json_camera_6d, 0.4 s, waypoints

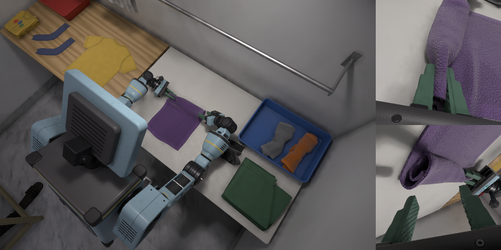R 98 -65 1284, -56 -32 76, -83 21 -52, 55. L -93 -185 1404, 81 55 21, -49 82 -29, 12. Base. Camera 1267, -5 -35 -94
{"right": {"position": [0.098, -0.065, 1.284], "rotation": [-0.006, 0.922, 0.386, -0.826, 0.213, -0.521], "gripper": 0.055}, "left": {"position": [-0.093, -0.185, 1.404], "rotation": [0.332, -0.130, -0.934, -0.487, 0.824, -0.288], "gripper": 0.012}, "base": [0.000, 0.000, 0.000]}

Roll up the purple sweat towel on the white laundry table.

{"right": {"position": [0.090, -0.071, 1.287], "rotation": [-0.531, 0.847, -0.016, -0.630, -0.407, -0.662], "gripper": 0.065}, "left": {"position": [-0.093, -0.185, 1.405], "rotation": [0.334, -0.130, -0.934, -0.487, 0.824, -0.288], "gripper": 0.009}, "base": [0.000, 0.000, 0.000]}
